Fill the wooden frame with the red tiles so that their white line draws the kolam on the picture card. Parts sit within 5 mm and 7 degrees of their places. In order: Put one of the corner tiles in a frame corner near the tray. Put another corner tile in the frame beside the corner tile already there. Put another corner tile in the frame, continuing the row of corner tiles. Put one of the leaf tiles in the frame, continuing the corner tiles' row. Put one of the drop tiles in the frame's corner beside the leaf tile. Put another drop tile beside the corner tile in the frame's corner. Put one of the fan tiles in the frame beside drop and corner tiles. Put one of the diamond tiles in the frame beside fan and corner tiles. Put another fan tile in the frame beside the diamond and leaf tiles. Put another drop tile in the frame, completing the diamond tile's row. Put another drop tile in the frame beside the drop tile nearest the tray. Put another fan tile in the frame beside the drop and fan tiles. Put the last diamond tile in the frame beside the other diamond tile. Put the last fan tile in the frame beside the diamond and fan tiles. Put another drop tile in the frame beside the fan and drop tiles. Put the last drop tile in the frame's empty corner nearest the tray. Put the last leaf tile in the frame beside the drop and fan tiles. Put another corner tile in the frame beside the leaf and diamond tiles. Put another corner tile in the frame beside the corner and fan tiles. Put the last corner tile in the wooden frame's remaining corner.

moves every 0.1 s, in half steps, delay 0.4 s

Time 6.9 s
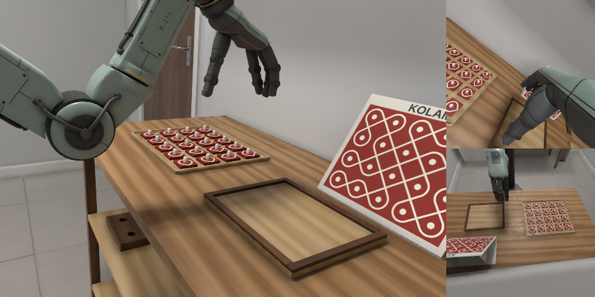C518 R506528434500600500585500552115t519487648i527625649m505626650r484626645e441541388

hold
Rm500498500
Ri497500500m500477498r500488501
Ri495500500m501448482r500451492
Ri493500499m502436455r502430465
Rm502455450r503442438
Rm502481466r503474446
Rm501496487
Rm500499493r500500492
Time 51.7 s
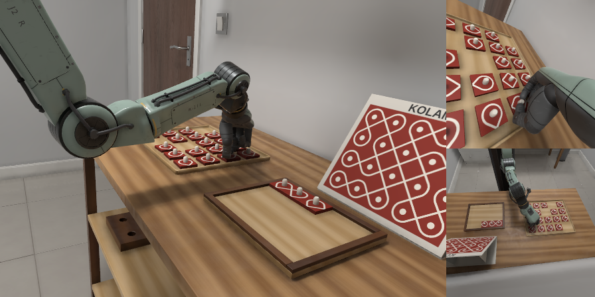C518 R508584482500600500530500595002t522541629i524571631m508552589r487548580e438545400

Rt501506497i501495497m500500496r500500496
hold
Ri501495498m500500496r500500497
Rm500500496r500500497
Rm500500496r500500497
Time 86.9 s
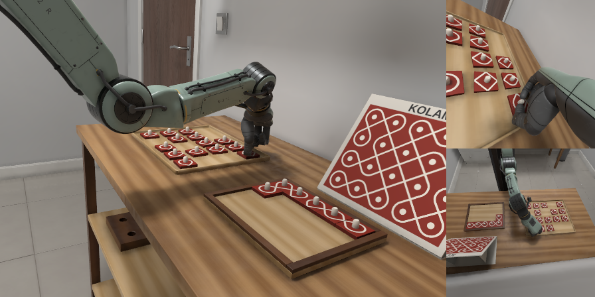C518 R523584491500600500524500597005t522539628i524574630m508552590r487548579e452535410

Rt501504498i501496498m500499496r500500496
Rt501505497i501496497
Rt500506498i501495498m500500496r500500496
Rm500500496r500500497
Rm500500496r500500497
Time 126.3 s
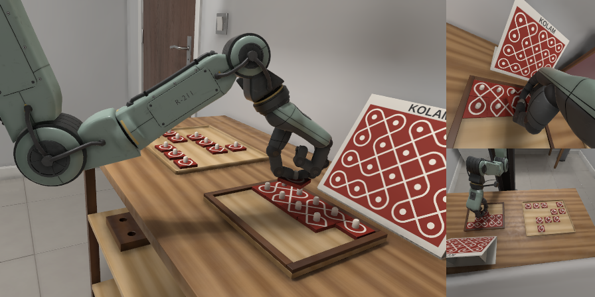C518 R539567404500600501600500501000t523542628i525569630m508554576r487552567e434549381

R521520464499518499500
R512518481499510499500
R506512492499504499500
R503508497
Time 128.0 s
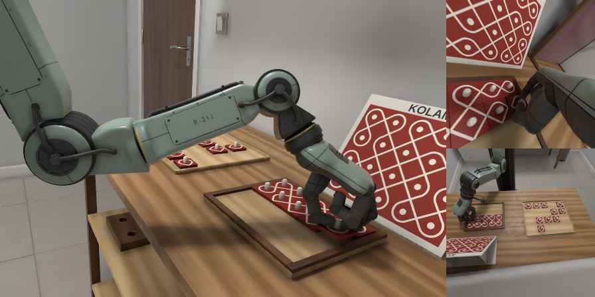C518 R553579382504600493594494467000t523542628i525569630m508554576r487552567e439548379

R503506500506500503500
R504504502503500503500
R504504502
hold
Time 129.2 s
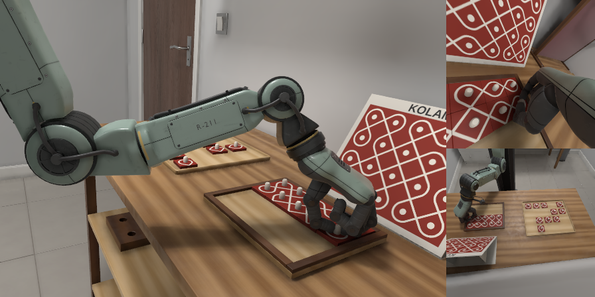C518 R553582382502600497594497467000t523542628i525569630m508554576r487552567e440547379

Rt500499500i500501500
Rt500497500i500503500
Ri500502500
Rt500499500i499502500m500499503r500499503
Rm500498508r500497507
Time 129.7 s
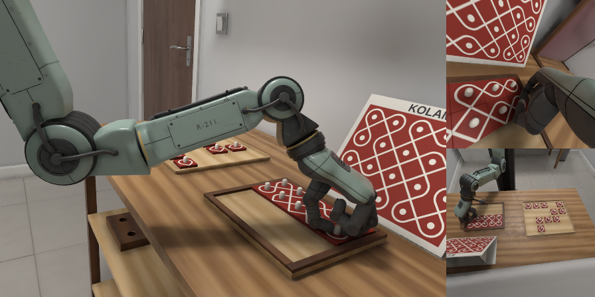C518 R553582382502600497594497467003t522540628i524570630m508554576r487552567e440547379

R500496500i500501500m500498509r500497508
R500488500m500500507r500498507
R497478503m500500505r500500505
R494468505501498501500t500500501i500501501m500500504r500500503
R484464520501492501500r500500502
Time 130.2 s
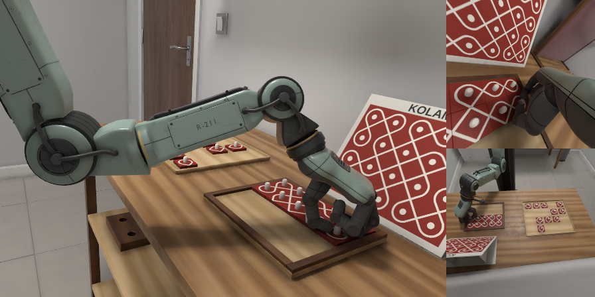C518 R553582382502600497594497467005t522538628i524573630m508553580r487550571e440547379

R467468541501484501500
R451476559501476501500
R440482571501472501500
R436490578501470501500
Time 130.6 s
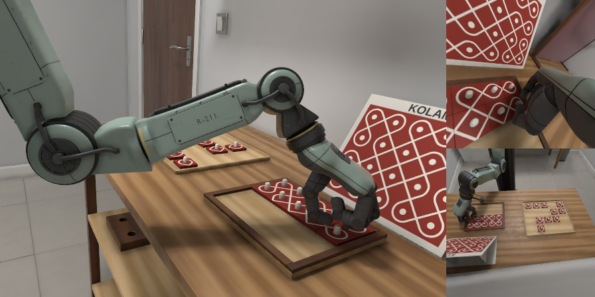C518 R553578383501600497595498468005t522539628i524574630m508552588r487549578e440547379

R433496580503468503500
R433498580503468503500
R434500579503470503500
R433502580503470503500
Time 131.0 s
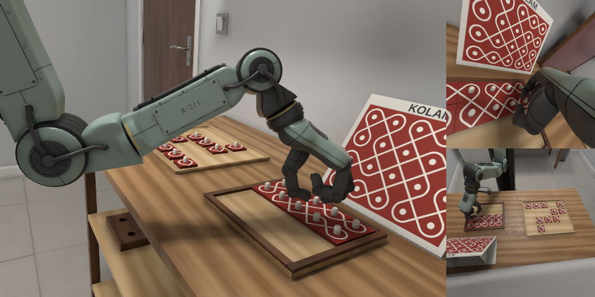C518 R543572395502600498599498483006t522539629i524574631m508552589r487548579e434549381

R433502580500470503500
R436500581501470501500
R436502581501470501500
R434500582501470501500
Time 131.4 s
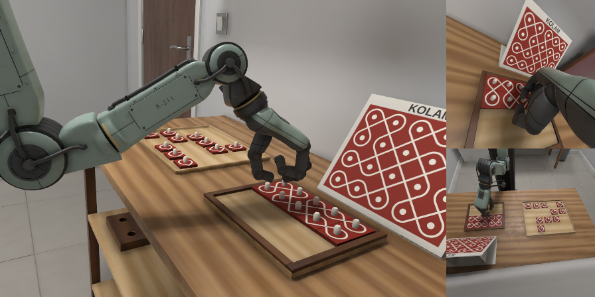C518 R528571412501600499600499506006t522539629i524574631m508552589r487548579e425552381

R434500582501470501500
R434500582501470501500
R434500582501470501500
R433500580503470503500
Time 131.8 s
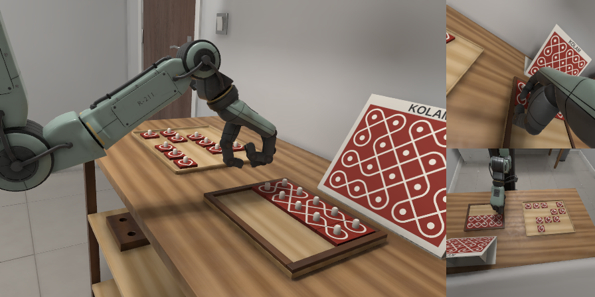C518 R514571430501600499596499529006t522539629i524574631m508552589r487548579e418553382

R433502580503470503500
R434502582501470501500
R436500581501470501500
R434502582501470501500
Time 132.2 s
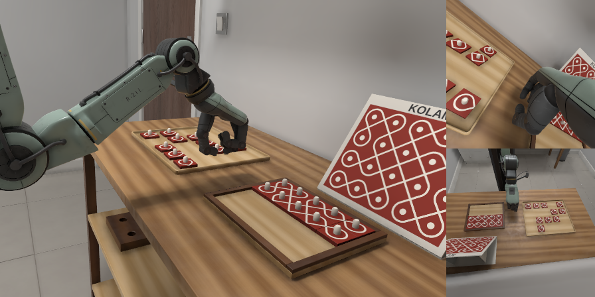C518 R499571448501600499587499549006t522539629i524574631m508552589r487548579e415553383

R434504582501470501500
R434506582501470501500
R436510581501470501500
R440516574501472501500
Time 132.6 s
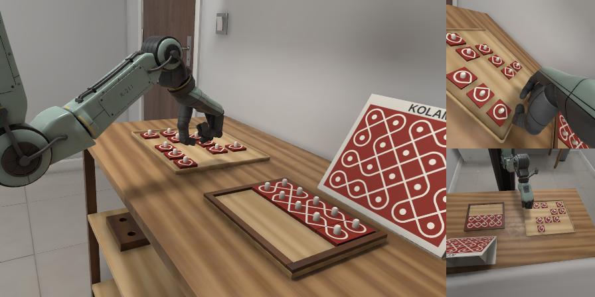C518 R485571465501600499574500568006t522539629i524574631m508552589r487548579e414553385

R449522560501476501500
R466522542501482501500
R481522523501490501500
R491518511503494500500
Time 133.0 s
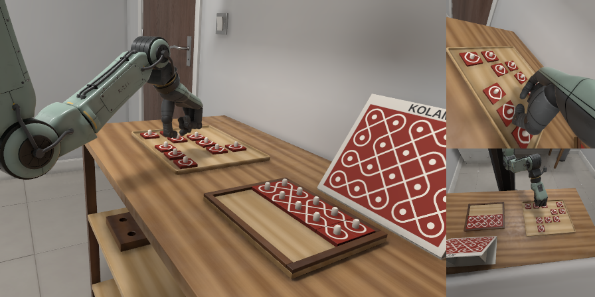C518 R470572483501600499557500582006t522539629i524574631m508552589r487548579e415552391

R497512506
R499506501501500501500
R500504500
hold
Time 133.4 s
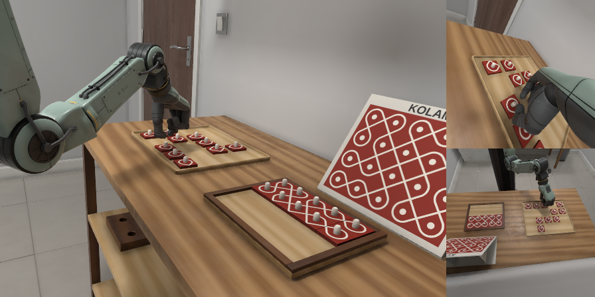C518 R462577493500600499545501589006t522539629i524574631m508552589r487548579e415551394

hold
hold
hold
R500508500
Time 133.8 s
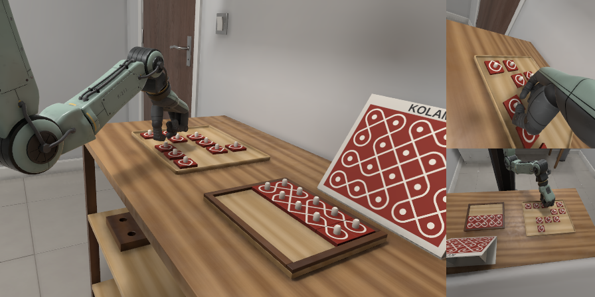C518 R462578494500600500544500590006t522539629i524574631m508552589r487548579e414552394

R500516500
R499520499
R500520500
R500516500
R500510500
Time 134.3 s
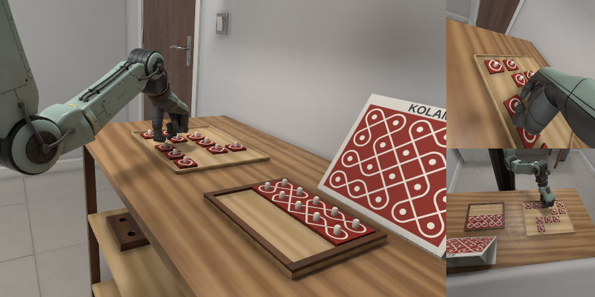C518 R462580494500600500544500590006t522539629i524574631m508552589r487548579e414552393

hold
hold
Rt500502500i500498500
Rt500505500i500495500
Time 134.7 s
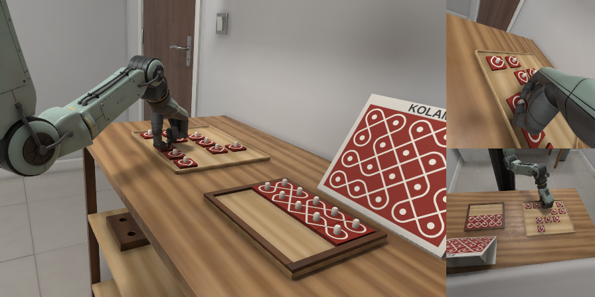C518 R462584494500600500544500590006t522539629i524574631m508552589r487548579e414552392

Ri500495500
Rt500504500i500495500
Rt500499499i500499500
Rt500501498i500498499m500500499r500500499
Rt501504497i501496497m500500496r500500496
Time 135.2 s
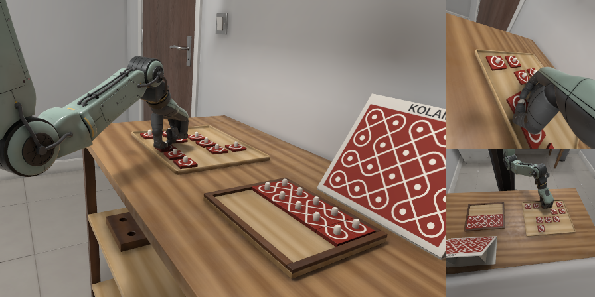C518 R462584494500600500544500590001t522541629i524571631m508552589r487548579e414552392

Rt501506497i501495497
Rt501505498i501496498m500500496r500500496
Rt501505498i501495498m500500496r500500497
Rm500500496r500500497
Rt500504499i500496499m500500496r500501497
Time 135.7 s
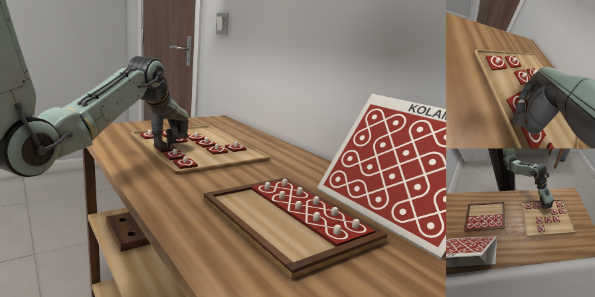C518 R462584494500600500544500590000t522542628i524569630m508552588r487548578e414552392

Rt500502500i500498500m500500496r500501497
R500498500m500501497
R500492500r500501498
R501484499m500501500r500501499
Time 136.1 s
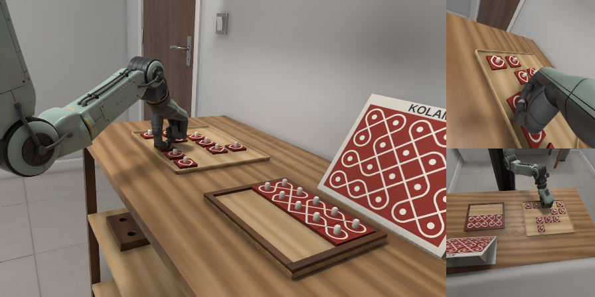C518 R462584494500600500544500590000t522542628i525569630m508552582r487549573e414552392

R506474495t501503499m500500501r500501500
R510464488i501497499m500500502r500500501
R520456471500502500500r500500502
R532454455500504500500t500503499
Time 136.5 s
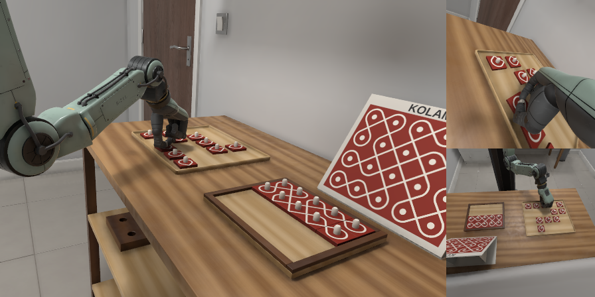C518 R461583493500600500544500590000t522542629i524569631m508553578r487550570e414552392

R547462438i500497498
R554470426497502500500t500504498i500496498
R559480419497504500500m500500499r500500498
R560488418t501505498i501495498m500500498r500501497
